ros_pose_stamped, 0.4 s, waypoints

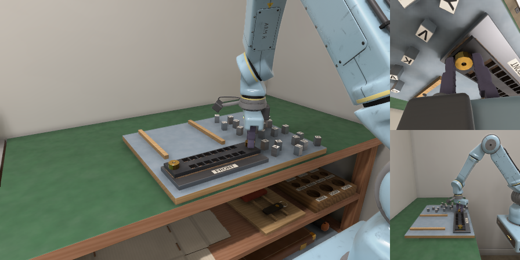R 488 -79 62, 0 -1 -100, -81 58 0, 25. Camera -37 391 363, 81 -46 -37, -50 -87 0
pose: {position: {x: 0.4883, y: -0.0794, z: 0.0615}, orientation: {x: 0.457, y: -0.890, z: 0.003, w: 0.001}}
gripper: {position: 0.0247}

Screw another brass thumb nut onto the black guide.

pose: {position: {x: 0.4843, y: -0.0832, z: 0.0605}, orientation: {x: 0.251, y: -0.968, z: 0.004, w: 0.000}}
gripper: {position: 0.0397}
